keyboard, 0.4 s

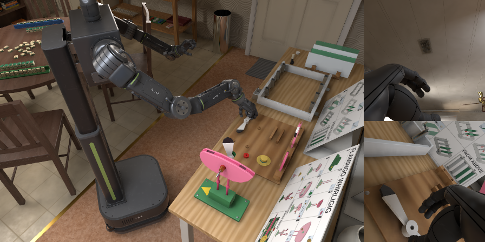R 282 929 971, -1 100 0, 97 1 -24, 36, tips 13 15 104, 20 64 105, 5 64 105, -8 34 55, -18 33 50. L 23 760 1334, 53 0 -85, -39 89 -24, 36, tips 13 -15 105, 20 -64 106, 5 -64 106, -8 -34 55, -18 -33 50. Base. Camera 981, -3 70 71, 100 4 0

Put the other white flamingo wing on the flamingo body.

R> f20 L> x1
